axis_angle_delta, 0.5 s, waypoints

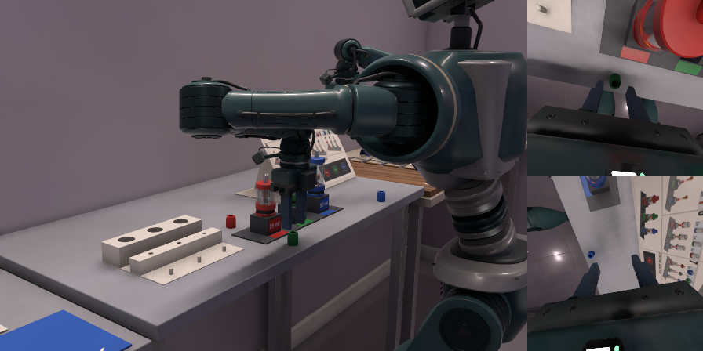R 419 -272 211, 0 1 -100, 100 2 0, 57. L 311 137 54, 0 0 -100, 0 -100 0, 40. Base. Camera -305 1053 406, 59 -78 -22, -79 -61 0

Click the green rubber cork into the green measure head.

right position: 0.2 -4.7 0.4; rotation: -0.36 0.20 -0.91 1.2
left position: 0.1 0.1 0.0
base: 0.0 0.0 0.0
